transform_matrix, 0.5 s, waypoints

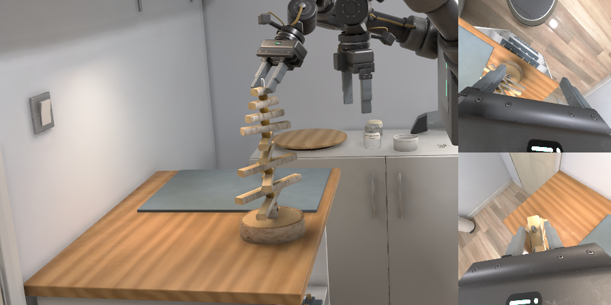R 554 208 361, 42 57 -71, 81 -58 0, 39. L 342 259 322, 0 0 -100, -34 94 -1, 110. Base. Camera 303 1804 611, 21 -95 -24, -98 -19 -8
right matrix: 0.411 0.811 0.415 0.554 0.573 -0.585 0.574 0.208 0.709 0.002 -0.705 0.361; gripper: 0.039
left matrix: -0.940 -0.342 0.003 0.342 -0.342 0.940 -0.004 0.259 -0.001 -0.005 -1.000 0.322; gripper: 0.110
base: 0.000 0.000 0.000

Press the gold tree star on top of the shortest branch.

right matrix: 0.411 0.812 0.415 0.538 0.573 -0.584 0.575 0.185 0.709 0.001 -0.705 0.381
